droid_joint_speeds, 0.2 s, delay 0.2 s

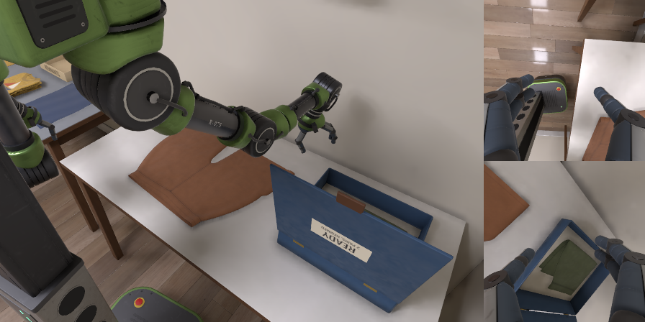R joints 17 43 51 12 -108 38, 702 -412 236, 25 -28 -93, 56 -74 38, 92, tips 0 -55 145, 12 54 146, -12 54 146. L joints 70 -5 111 39 -96 106, 265 531 180, -1 1 -100, 98 -19 -1, 92, tips 0 55 146, 12 -54 147, -12 -54 147. Torso joints 786. Base. Camera -224 -566 965, 66 33 -67, 46 -89 2

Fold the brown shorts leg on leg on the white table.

[-0.02, -0.02, -0.03, 0.09, 0.12, 0.15, 0.50, 0.000, 0.032, -0.004, 0.000, -0.016, 0.001, 0.000, -0.017, 0.001, -0.34, 0.00, -0.02, -0.04, 0.02, 0.00, 0.42, 0.000, -0.007, 0.000, 0.000, 0.001, 0.000, 0.000, 0.001, 0.000, 0.000, 0.000, 0.000, 0.00]
